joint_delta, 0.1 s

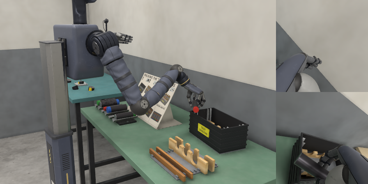R joints 15 24 -4 106 -3 -93 47, 538 -376 179, 2 -1 -100, 72 -70 2, 24, tips 15 28 124, 23 67 126, 6 67 125, -10 43 56, -22 42 51. L joints 20 35 13 132 38 -72 92, 549 285 510, 68 -69 -24, -72 -70 -1, 96, tips 15 12 123, 21 -106 124, 4 -106 125, -13 -107 122, -28 -104 102. Torso joints 879. Base. Camera -541 -1343 637, 56 79 -26, 81 -58 -1

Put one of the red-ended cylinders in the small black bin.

R574457494406397441599486t503530489i499483494m500485494r500500500l501499501 L497500503501503501499500 B500500500
